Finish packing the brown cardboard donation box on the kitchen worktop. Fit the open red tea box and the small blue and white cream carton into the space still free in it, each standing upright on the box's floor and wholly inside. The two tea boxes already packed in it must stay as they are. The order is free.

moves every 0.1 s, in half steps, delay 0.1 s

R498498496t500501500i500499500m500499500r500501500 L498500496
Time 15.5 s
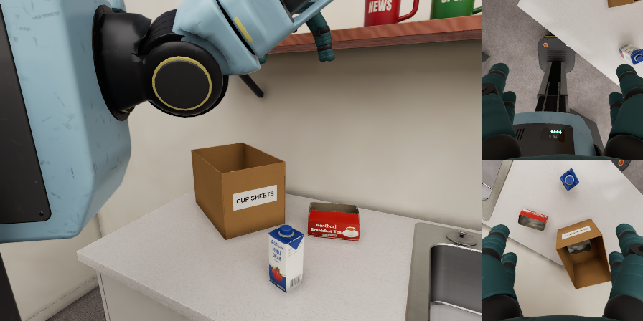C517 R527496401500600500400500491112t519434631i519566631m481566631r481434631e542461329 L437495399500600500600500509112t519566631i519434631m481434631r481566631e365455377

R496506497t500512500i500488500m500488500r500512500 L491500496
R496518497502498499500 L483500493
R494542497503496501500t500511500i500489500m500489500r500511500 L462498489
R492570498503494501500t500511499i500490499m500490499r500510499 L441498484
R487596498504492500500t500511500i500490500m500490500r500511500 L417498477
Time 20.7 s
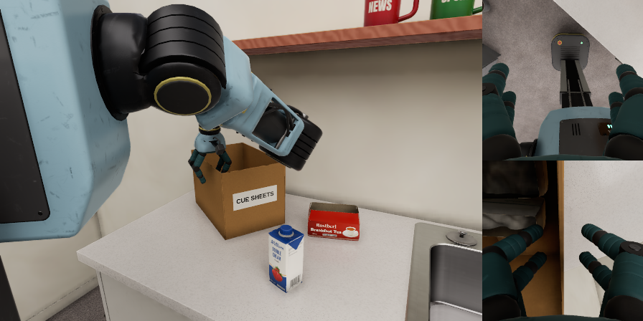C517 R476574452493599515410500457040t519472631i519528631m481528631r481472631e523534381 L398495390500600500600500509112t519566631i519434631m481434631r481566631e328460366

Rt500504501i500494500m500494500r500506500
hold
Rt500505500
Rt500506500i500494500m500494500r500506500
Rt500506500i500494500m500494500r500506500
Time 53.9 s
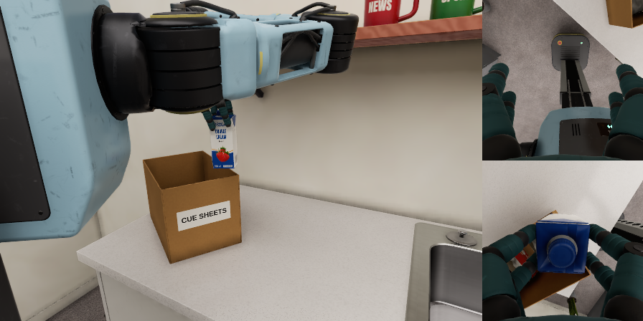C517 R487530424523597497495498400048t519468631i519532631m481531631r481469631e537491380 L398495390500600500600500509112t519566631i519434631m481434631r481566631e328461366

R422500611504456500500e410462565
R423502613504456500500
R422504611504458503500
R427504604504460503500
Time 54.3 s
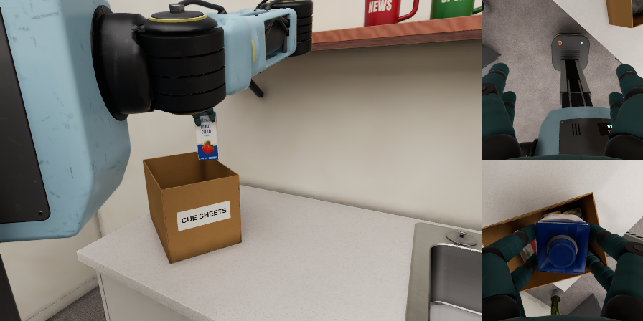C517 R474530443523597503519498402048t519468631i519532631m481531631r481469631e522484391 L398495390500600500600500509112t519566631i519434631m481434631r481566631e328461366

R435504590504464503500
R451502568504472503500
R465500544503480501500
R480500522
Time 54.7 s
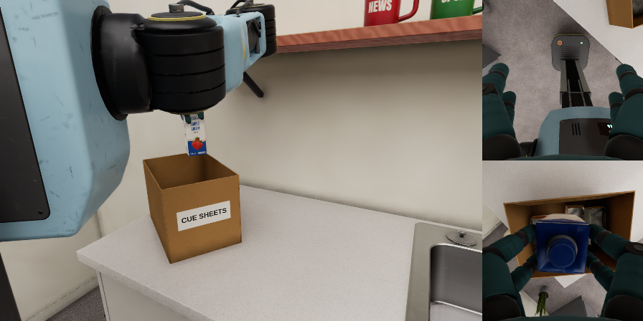C517 R464531458521597507538498407048t519468631i519532631m481531631r481469631e507484398 L398495390500600500600500509112t519566631i519434631m481434631r481566631e328461366

hold
hold
R499498498503500501500
hold
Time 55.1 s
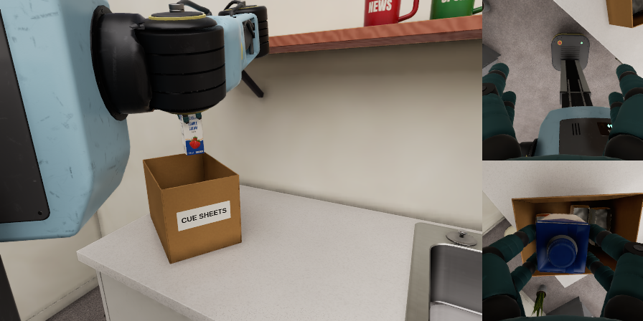C517 R462531460521597508541499409048t519468631i519532631m481531631r481469631e504484400 L398495390500600500600500509112t519566631i519434631m481434631r481566631e328461366

hold
R500504496
R500514496500498500500
R501534497
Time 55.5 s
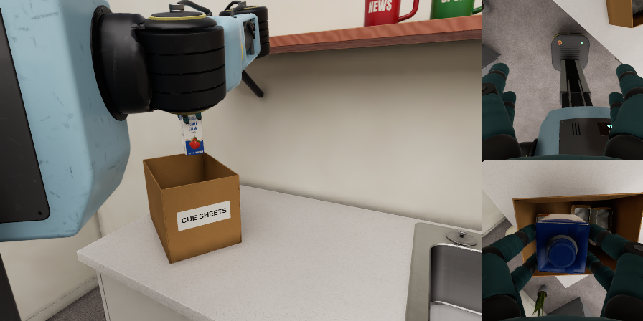C517 R462532460521597509541500409048t519468631i519532631m481531631r481469631e504485400 L398495390500600500600500509112t519566631i519434631m481434631r481566631e328461366

R500556500501496502500
R503578501501496502500
R503594501499494503500
R507600501
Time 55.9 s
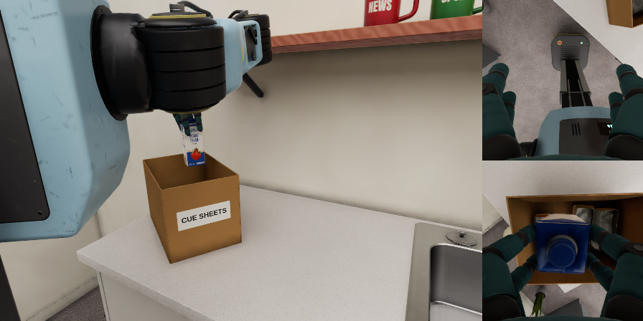C517 R462542461520597510543500410048t519468631i519532631m481531631r481469631e505488400 L398495390500600500600500509112t519566631i519434631m481434631r481566631e328461366

R510600501
R512592500
R512582500
R509572500
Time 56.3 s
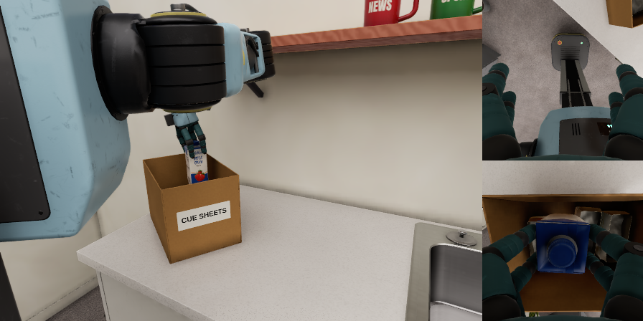C517 R464559462519598509544500410048t519468631i519532631m481531631r481469631e506496401 L398495390500600500600500509112t519566631i519434631m481434631r481566631e328461366

R506562499i500484497m500485497r500517495
R502552499
R501540497
R501530497
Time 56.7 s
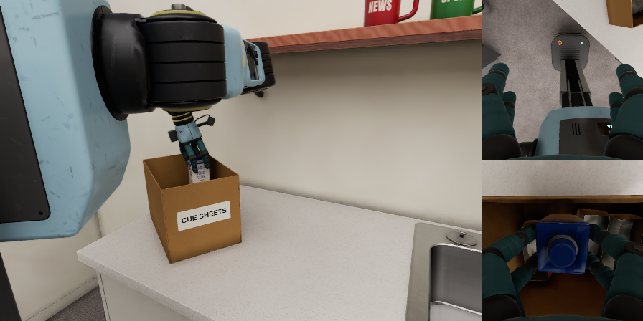C517 R465570462519598509544500410048t519468631i519532631m481531631r481470631e505501401 L398495390500600500600500509112t519566631i519434631m481434631r481566631e328461366

R500520496
hold
R500504496
hold
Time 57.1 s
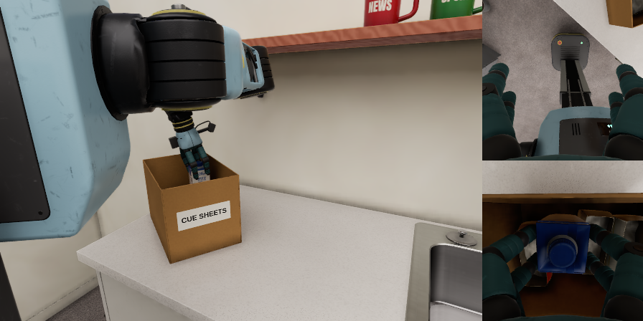C517 R465574462519598509544500410048t519468631i519532631m481531631r481470631e505503401 L398495390500600500600500509112t519566631i519434631m481434631r481566631e328461366

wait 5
R500494496
hold
hold
R501496497
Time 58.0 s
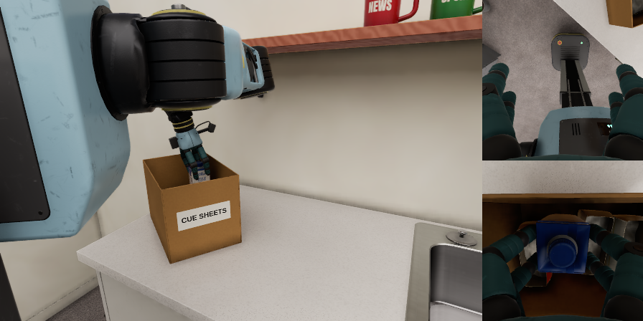C517 R465574462519598509544500410048t519468631i519532631m481531631r481470631e505503401 L398495390500600500600500509112t519566631i519434631m481434631r481566631e328461366

hold
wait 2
R500502496
R500506496
R500510496
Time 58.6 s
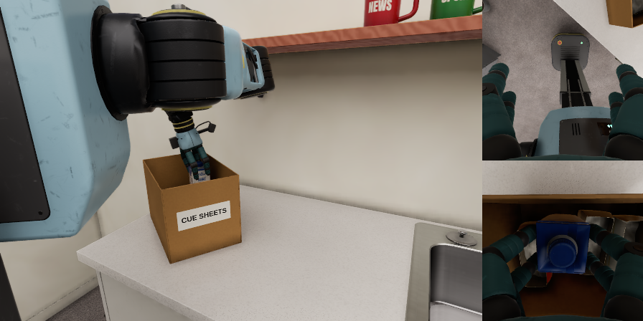C517 R465574462519598509544500410048t519468631i519532631m481531631r481470631e505503401 L398495390500600500600500509112t519566631i519434631m481434631r481566631e328461366

R501510497
R499510498
R499510498
R498510496
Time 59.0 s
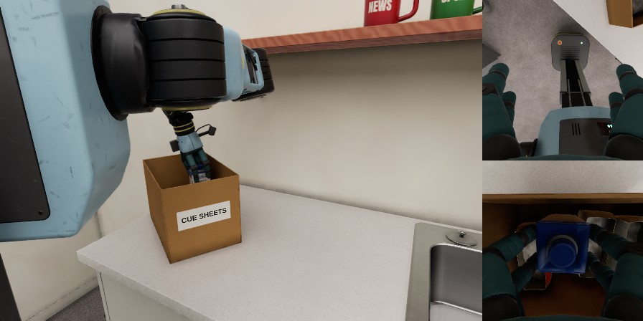C517 R465576462519598509544500410048t519468631i519532631m481531631r481470631e505504401 L398495390500600500600500509112t519566631i519434631m481434631r481566631e328461366

R500512496
R500512496
R501512497
R501510497
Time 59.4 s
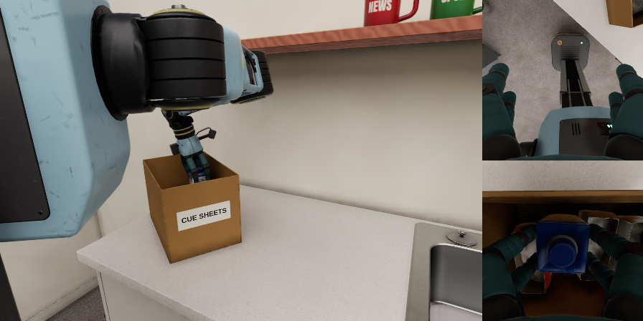C517 R465579462519598509544500410048t519468631i519532631m481531631r481470631e504505401 L398495390500600500600500509112t519566631i519434631m481434631r481566631e328461366

R501510497
R498510496
R498510496
R500510496
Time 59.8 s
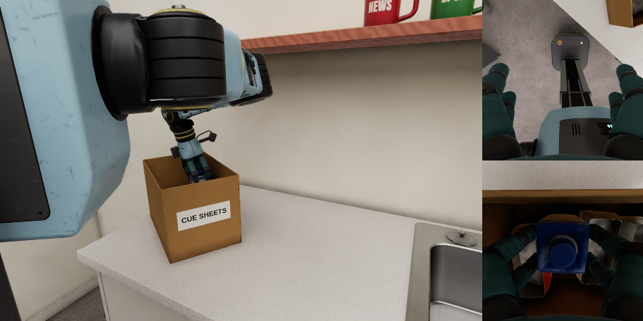C517 R465581462519598509544500410048t519468631i519532631m481531631r481470631e504506401 L398495390500600500600500509112t519566631i519434631m481434631r481566631e328461366

R501510497
R501512497
R501512497
R501510497
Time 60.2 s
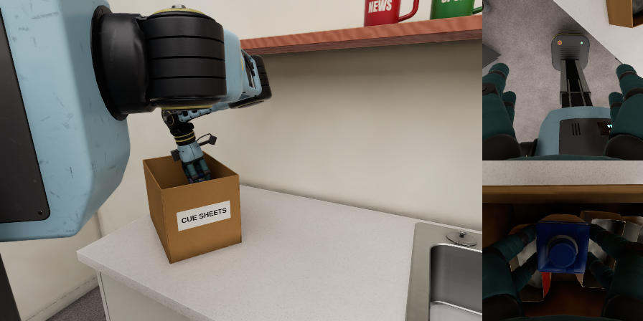C517 R465584462519598509544500410048t519468631i519532631m481531631r481470631e503508401 L398495390500600500600500509112t519566631i519434631m481434631r481566631e328461366

R500510496
R500510496
R500510496
R501510497
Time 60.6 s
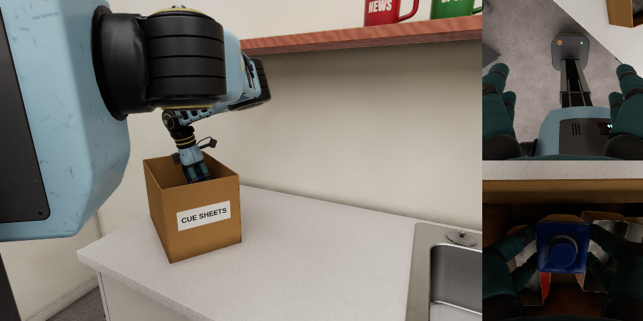C517 R465586462519598509544500410048t519468631i519532631m481531631r481470631e503509401 L398495390500600500600500509112t519566631i519434631m481434631r481566631e328461366

R499510498
hold
hold
R501496497
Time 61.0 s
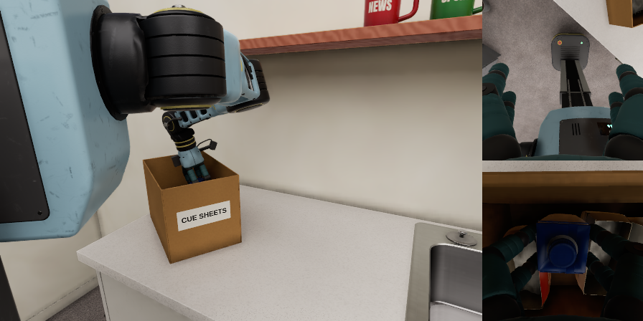C517 R465587462519598509544500410048t519468631i519532631m481531631r481470630e502510401 L398495390500600500600500509112t519566631i519434631m481434631r481566631e328461366

hold
hold
hold
hold
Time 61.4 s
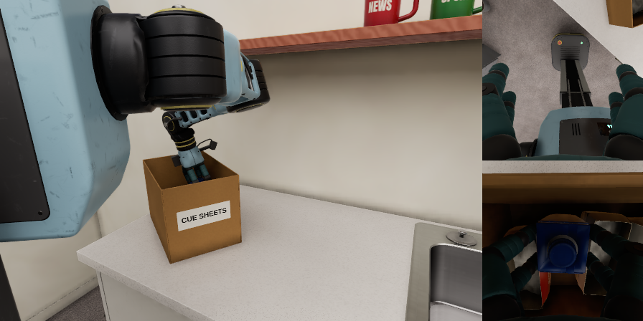C517 R465587462519598509544500410048t519468631i519532631m481531631r481470630e502510401 L398495390500600500600500509112t519566631i519434631m481434631r481566631e328461366

hold
R500498496t500505499i501491499m501492499r501509498
Rt500501500i500499500m500499500r500501500
Rt500498500i500502500m500502500r500498500
Rt500496500i500504500m500504500r500496500
Rt500491500i500509500m500509500r500490500
Rt500490500i500510500m500510500r500488500
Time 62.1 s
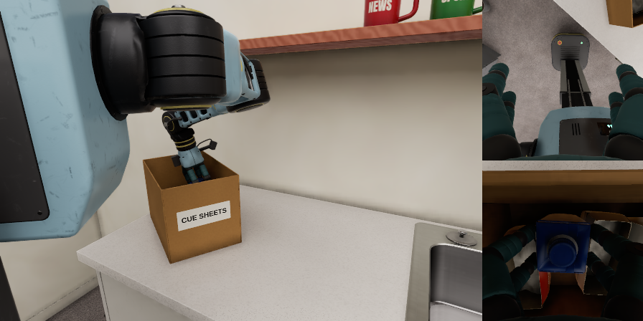C517 R465587462519598509544500410053t519466631i519535631m481533631r481467631e502510401 L398495390500600500600500509112t519566631i519434631m481434631r481566631e328461366

Rt500494500i500506500r500492500
Rm500504500
hold
hold
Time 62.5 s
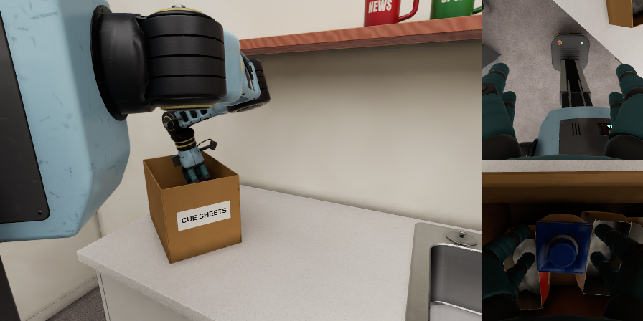C517 R465587462519598509544500410069t519457631i519543631m481542631r481457631e502510401 L398495390500600500600500509112t519566631i519434631m481434631r481566631e328461366

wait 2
R499488498
R496472497
R492446493501500497500
R483424486
R475402479503500494500
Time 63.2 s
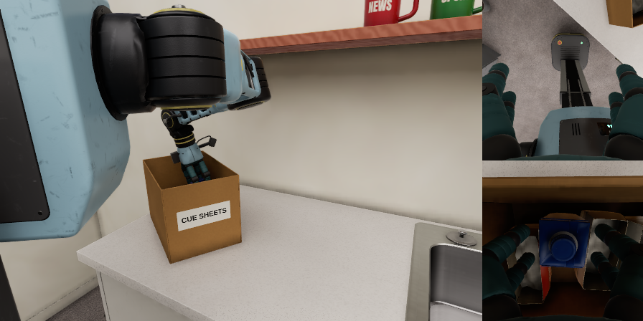C517 R465584462520598510544500410069t519457631i519543631m481542631r481457631e503508401 L398495390500600500600500509112t519566631i519434631m481434631r481566631e328461366

R464390472504500491500
R459390467506500490500
R458402468503500489500
R465426474502500492500
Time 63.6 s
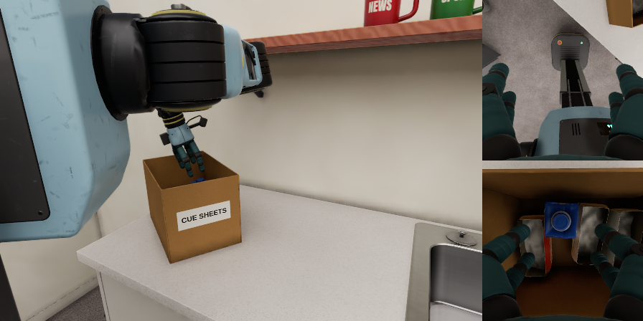C517 R460567458524596512544501410069t519457631i519543631m481543631r481457631e504500401 L398495390500600500600500509112t519566631i519434631m481434631r481566631e328461366

R475448479501500493500
R486470487
R493486492501500497500
hold
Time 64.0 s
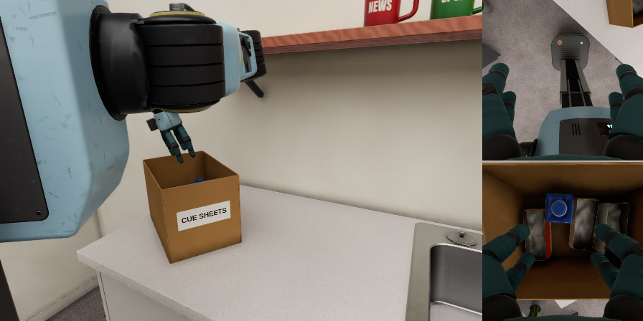C517 R455556455528595513544500410069t519457631i519543631m481543631r481457631e501495402 L398495390500600500600500509112t519566631i519434631m481434631r481566631e328461366

hold
hold
hold
R490498490t500495500i500505500m500506500r500495500
R478496480501500497500t500485500i500515500m500516500r500485500
